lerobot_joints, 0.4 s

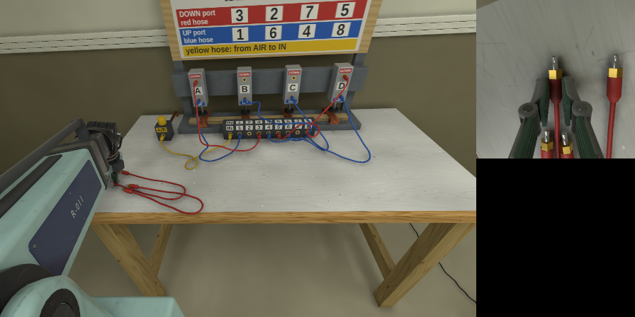R joints -19 78 51 51 16 -67 -58, 594 249 19, 10 31 -95, 95 -32 0, 13. Torso joints 715. Base. Camera 27 -236 563, 78 4 -62, 2 -100 -5
{"j1.pos": -19.0, "j2.pos": 77.6, "j3.pos": 51.5, "j4.pos": 51.5, "j5.pos": 16.1, "j6.pos": -66.7, "j7.pos": -57.6, "grip.pos": 14, "t1.pos": 714.9, "forward.pos": 0.0, "left.pos": 0.0, "turn_left.pos": 0.0}

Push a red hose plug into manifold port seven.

{"j1.pos": -19.0, "j2.pos": 79.1, "j3.pos": 49.3, "j4.pos": 49.3, "j5.pos": 15.8, "j6.pos": -67.9, "j7.pos": -56.7, "grip.pos": 0, "t1.pos": 715.0, "forward.pos": -0.1, "left.pos": 0.0, "turn_left.pos": 0.0}
